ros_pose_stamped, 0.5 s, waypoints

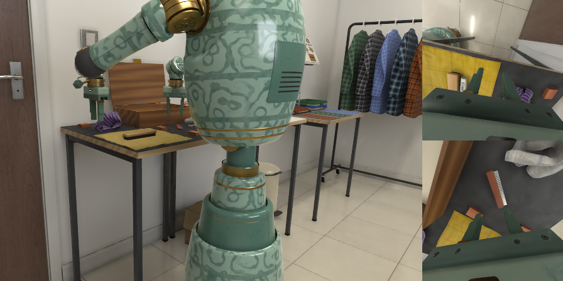R 492 -148 877, 0 1 -100, -68 -74 0, 47. L 556 206 879, 0 0 -100, 100 0 0, 40. Base. Camera -625 868 1094, 64 -73 -22, -75 -67 4
right_pose: {position: {x: 0.4925, y: -0.1483, z: 0.8772}, orientation: {x: -0.932, y: 0.363, z: 0.000, w: 0.003}}
right_gripper: {position: 0.0474}
left_pose: {position: {x: 0.5557, y: 0.2058, z: 0.8793}, orientation: {x: 0.705, y: 0.709, z: -0.001, w: 0.000}}
left_gripper: {position: 0.0403}
base: {forward: 0.0000, left: 0.0000, turn_left: 0.000}

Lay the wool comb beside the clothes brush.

right_pose: {position: {x: 0.5043, y: -0.1887, z: 0.8492}, orientation: {x: -0.950, y: 0.311, z: 0.001, w: 0.003}}
left_pose: {position: {x: 0.5557, y: 0.2061, z: 0.8792}, orientation: {x: 0.705, y: 0.709, z: -0.001, w: 0.000}}
base: {forward: 0.0001, left: -0.0001, turn_left: 0.000}
